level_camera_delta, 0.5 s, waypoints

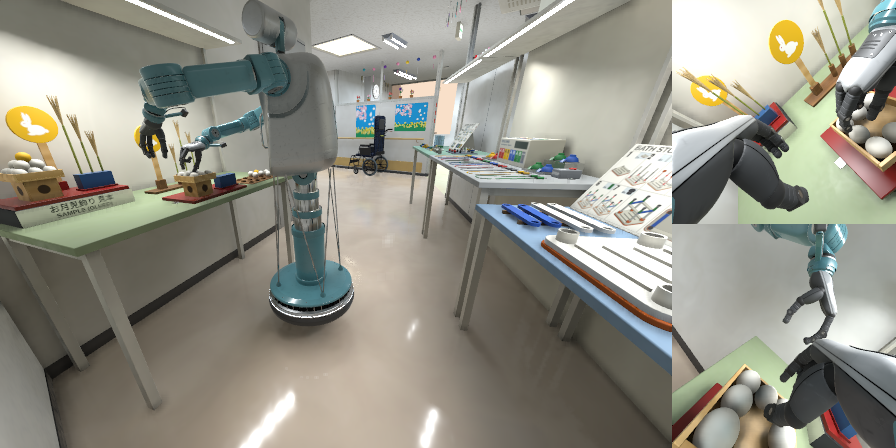R -658 156 1100, -14 92 -37, -33 -40 -85, 23, tips 14 20 124, 15 73 125, 7 43 70. L -685 83 966, 0 100 1, 93 0 -36, 56, tips 15 -11 124, 21 -82 125, 4 -82 125. Base. Camera 1036, -1 37 93, 100 1 0

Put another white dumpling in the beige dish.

R547484665516496494501t500500500i500501500m500501504 L500500500500500500501t500501500i500500500m500500500 B500500500
